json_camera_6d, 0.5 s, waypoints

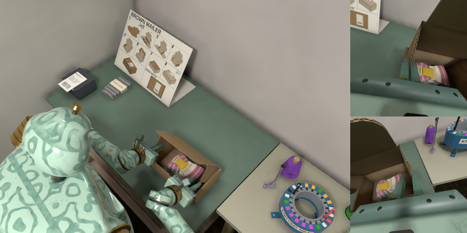R 78 257 1178, 64 -15 76, 67 60 -45, 19. L -67 127 1326, 62 -23 75, 73 53 -43, 3. Base. Camera 1258, 0 -62 -79
{"right": {"position": [0.078, 0.257, 1.178], "rotation": [0.385, -0.790, -0.478, 0.668, 0.596, -0.446], "gripper": 0.019}, "left": {"position": [-0.067, 0.127, 1.326], "rotation": [0.297, -0.816, -0.495, 0.729, 0.529, -0.434], "gripper": 0.003}, "base": [0.000, 0.000, 0.000]}

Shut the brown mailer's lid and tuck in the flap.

{"right": {"position": [0.127, 0.223, 1.108], "rotation": [0.193, -0.953, -0.235, 0.864, 0.279, -0.419], "gripper": 0.047}, "left": {"position": [-0.068, 0.128, 1.329], "rotation": [0.310, -0.820, -0.481, 0.732, 0.529, -0.429], "gripper": 0.000}, "base": [0.000, 0.000, 0.000]}
